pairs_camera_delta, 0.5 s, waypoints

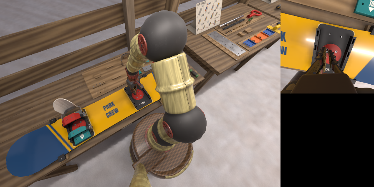R -48 -17 911, -1 47 88, 69 -64 35, 8. Base. Camera 867, 0 -48 -88

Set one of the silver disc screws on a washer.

position x=-1 y=+2 z=+8 rotation rx=-0.2 ry=+0.1 rz=+0.0 grip=-8 | base forward=+0 left=+0 turn_left=+0.0
